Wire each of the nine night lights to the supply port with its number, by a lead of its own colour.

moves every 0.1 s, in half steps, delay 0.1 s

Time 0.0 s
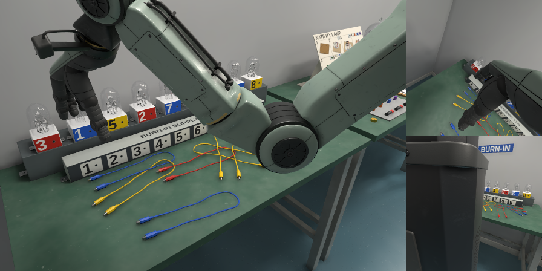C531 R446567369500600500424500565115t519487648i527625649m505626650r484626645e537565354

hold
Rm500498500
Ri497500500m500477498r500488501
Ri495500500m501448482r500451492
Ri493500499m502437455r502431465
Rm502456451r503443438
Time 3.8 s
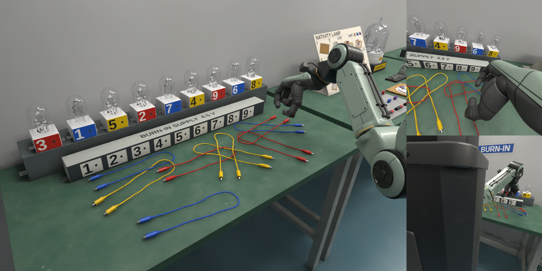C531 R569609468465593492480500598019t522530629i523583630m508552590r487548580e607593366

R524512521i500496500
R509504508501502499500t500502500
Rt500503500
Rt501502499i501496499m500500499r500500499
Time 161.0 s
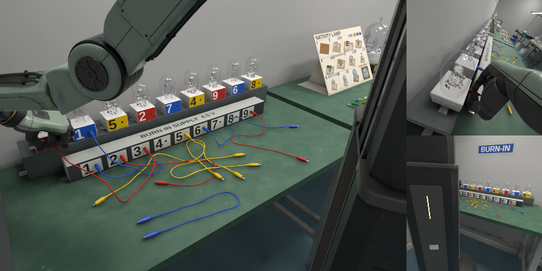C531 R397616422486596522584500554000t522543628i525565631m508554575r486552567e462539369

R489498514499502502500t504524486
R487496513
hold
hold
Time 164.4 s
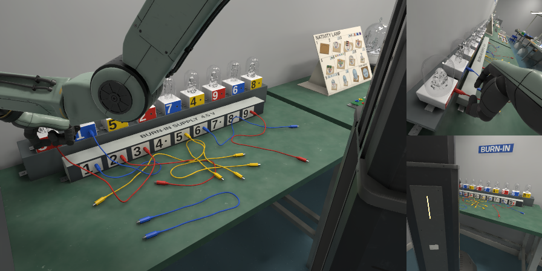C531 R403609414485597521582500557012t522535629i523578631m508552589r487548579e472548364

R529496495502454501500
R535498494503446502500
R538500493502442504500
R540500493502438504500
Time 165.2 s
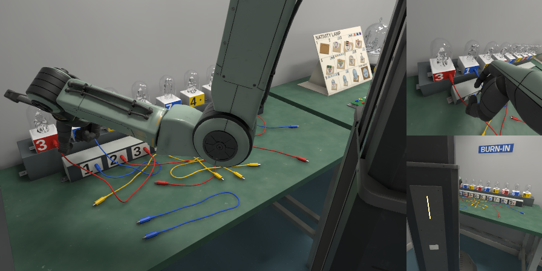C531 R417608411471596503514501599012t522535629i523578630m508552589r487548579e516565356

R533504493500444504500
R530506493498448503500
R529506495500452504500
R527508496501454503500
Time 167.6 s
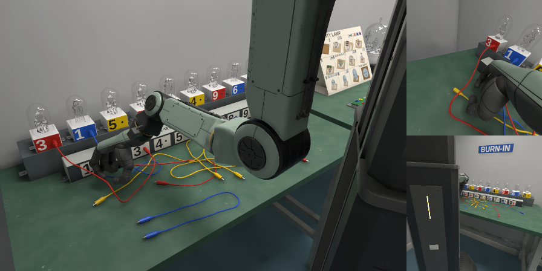C531 R438633401486593467409500540012t522535629i523578630m508552589r487548579e532566349

R483530456500512500500
R487532468500508500500
R494528484499504502500
R498522496
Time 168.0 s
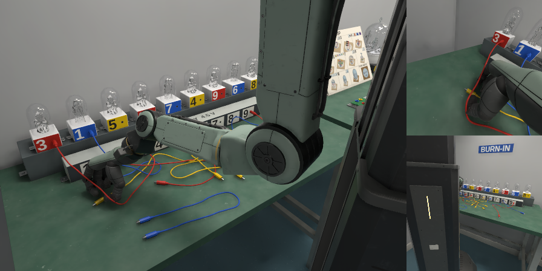C531 R434639392484593468412501547012t522535629i523578630m508552589r487548579e536565346

R500514500
hold
Rt499500500
Rt499500500i500498500
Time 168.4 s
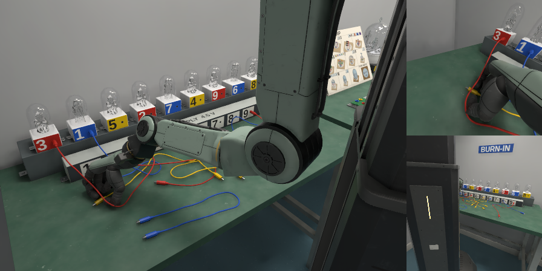C531 R434641392483593468412500548011t523535629i523578630m508552589r487548579e536565347

Rt499504500i500495500
hold
Ri501495500
Ri501495500
Rt500502500i501495500
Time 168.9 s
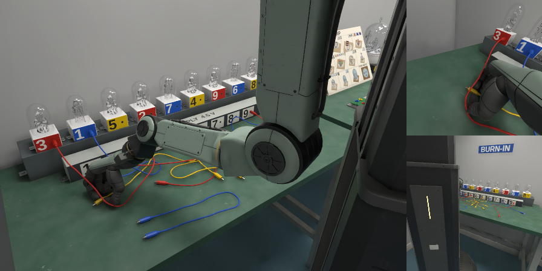C531 R434641392483593468412500548006t523538628i524573631m508552589r487548579e536565347

Ri500495500
Rt499503500i500495500
Rt500503501i499500500
Rt500506498i501493497m500500499r500500499
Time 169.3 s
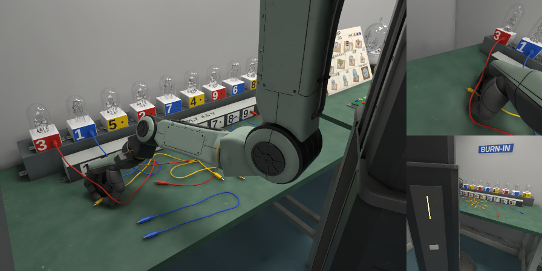C531 R434641392483593468412500548001t523540628i524567631m508552589r487548579e536565347

Rt501514494i503486492m500500497r500500497
Rt502519490i504480488m500500496r500500496
Rt503519490m500500496r500500496
Rm500500496r500500497
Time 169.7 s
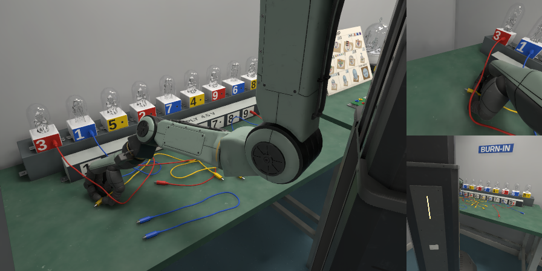C531 R434641392483593468412500548000t522542628i526565630m508552585r487548576e536565347

Rt503520490i504481488m500500496r500500497
Rm500500496r500501497
hold
R503502502m500500496r500501497
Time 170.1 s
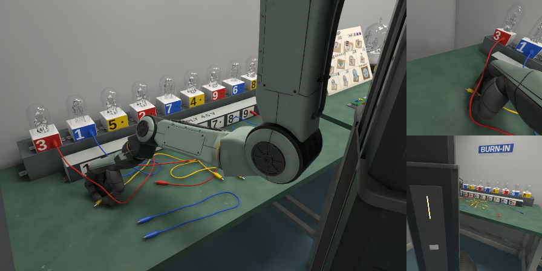C531 R434641392483593468412500548000t522542628i525565631m508552581r487549572e536565347

R507496514500498500500
R516490527500496500500t503520489m500501497r500501497
R519486536500494500500t503519490i504482488
R520482539500494500500t502515493i503486492m500501498r500501498
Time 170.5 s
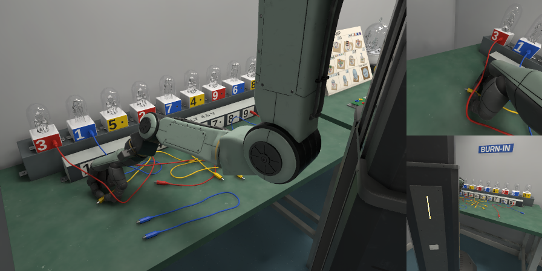C531 R436640395483593468411500547000t522542628i525565631m508553577r487550569e535566347

R521476542501494498500t501510495i502489494m500501498r500501498
R520468539501494498500t501510496i502490495m500501499r500502499
R515446531t501511495i502489494
R510424525t502513494i503487492m500500501
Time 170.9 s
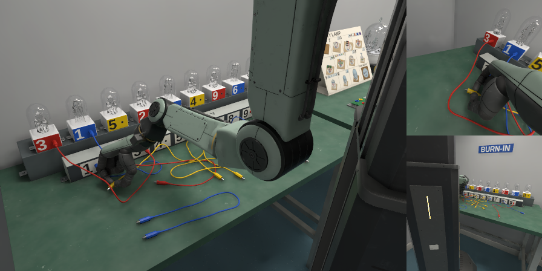C531 R441635404485593468409500542000t522542629i525565631m508554575r487552567e532566348

R506410520t502515493i503485491r500500501
R505408518499506497500t503517491i504483489
R507412519497522493500t503519490i504482488
R508420522494536491500t503521488i504480486
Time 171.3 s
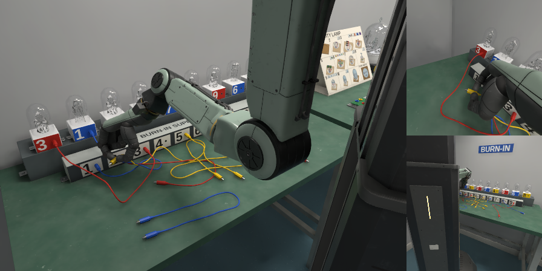C531 R443614410484594469411501546000t522542629i525565631m508554575r487552567e532566348

R508444522492546490500
R506468520493552488500
R506480520491556487500
R507484519490556489500
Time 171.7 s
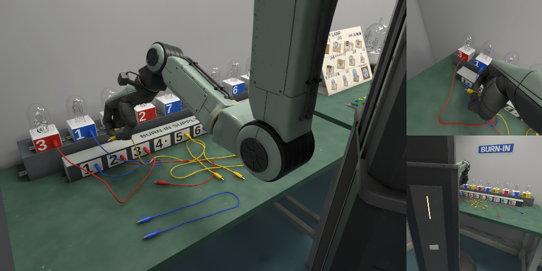C531 R444603414481593470430509571000t522543629i525565631m508554575r487552568e533566348

R507486519493554493500
R507488519493554496500
R510494518495556497500
R508496517498556496500
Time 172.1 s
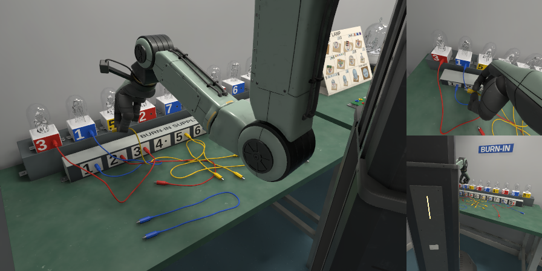C531 R446600419472593474472518594000t522543629i525565631m508554575r487552568e533566348

R507500514499554497500
R506502516501554498500
R506506516504554498500
R505510515508552495500
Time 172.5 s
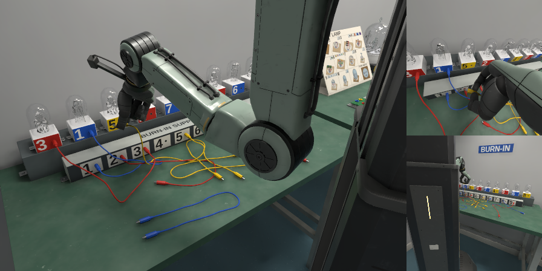C531 R448600423465593487514519597000t522542629i525565631m508554575r487552568e533566350

R503512514510552495500
R504514512509552494500
R504518512508550491500
R502518516509550489500
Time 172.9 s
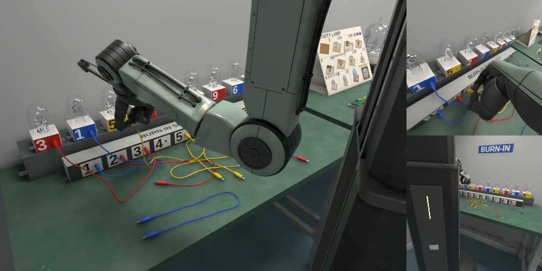C531 R449602427467594505548512587000t522542629i525565631m508554575r487552568e529566353

R501522520509552489500
R503526525508550491500
R496532543504532493500
R489538557500516496500
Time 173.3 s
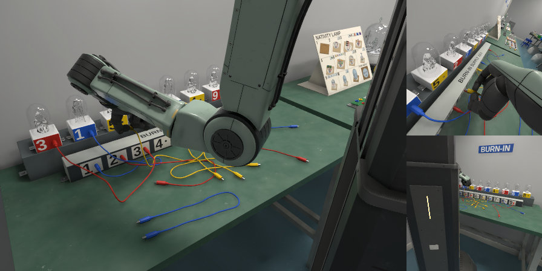C531 R450607432479595523578502563000t522542629i525565631m508554575r487552568e517565359

R480530556
R471520548
R472512539
R476508530
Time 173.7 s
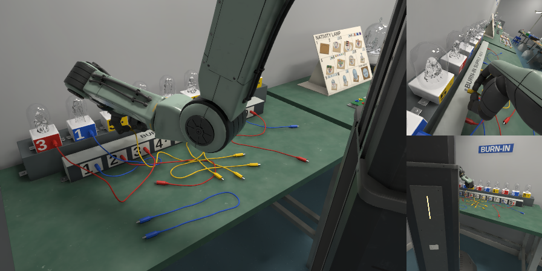C531 R445615445483596524582500557000t522542629i525565631m508554575r487552568e505562367

R486504517
Rt503519490i503481488
Rt503517491i503483489r500500499
Rt503513493i502487492m500501499
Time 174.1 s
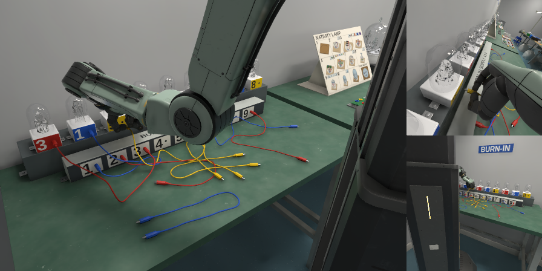C531 R443615448483596524582500557000t522542629i525565631m508554575r487552568e503561368

Rt502510495i501490494
R499500502502500501500
R496500507505504503500m500499501
R491500511507506504500
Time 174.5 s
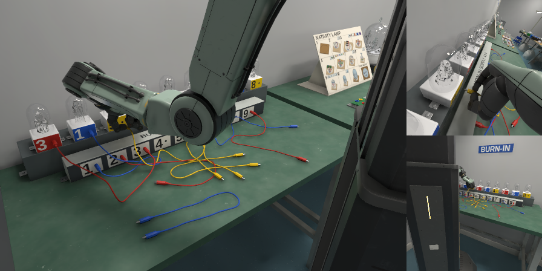C531 R443615448483595525582500557000t522542629i525565631m508555575r487552567e503561368

R490498512505506503500
R491498511503506502500
R491500511502506501500
R492500509500506500500
